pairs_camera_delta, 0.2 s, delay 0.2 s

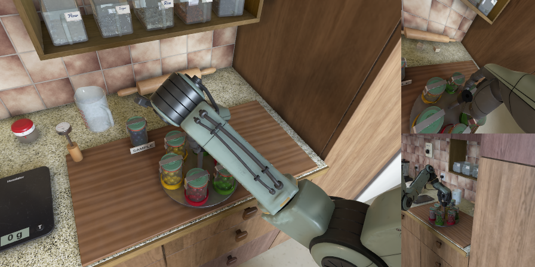R 4 21 671, -5 68 73, 55 -59 59, 14, tips 19 33 148, 32 78 150, 8 54 76, -14 52 67. Base. Camera 654, 4 -69 -73

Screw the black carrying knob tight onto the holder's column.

position x=-5 y=-3 z=+3 rotation rx=+0.4 ry=+0.4 rz=+0.7 grip=-14 thumb thumb_x=+15 thumb_y=+36 thumb_z=-14 index index_x=-6 index_y=-32 index_z=-13 middle middle_x=+0 middle_y=-1 middle_z=+1 ring ring_x=+0 ring_y=+0 ring_z=+0 | base forward=+0 left=+0 turn_left=+0.0
